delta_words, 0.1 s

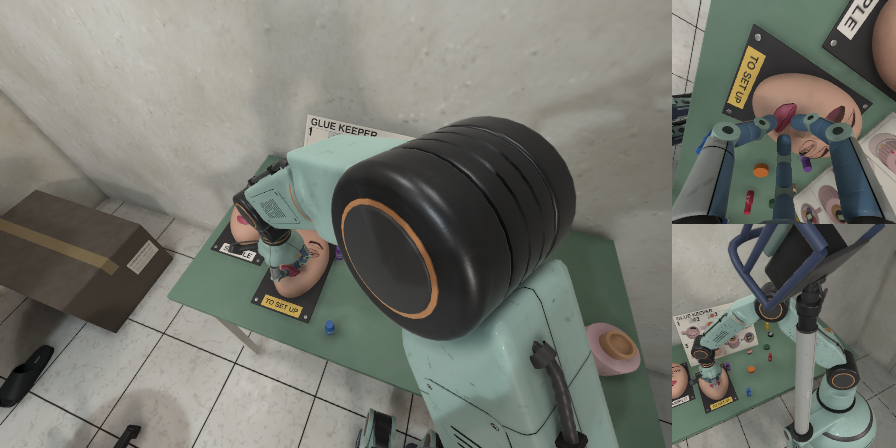R -113 608 309, 2 100 5, 34 -6 94, 19, tips 0 -17 147, 15 9 147, -15 9 147. Base. Camera 707, 0 82 58, 100 0 0

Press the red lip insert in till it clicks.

R down 2 tipaway 0 close 10t500505500i495497500m505497500 B500500500
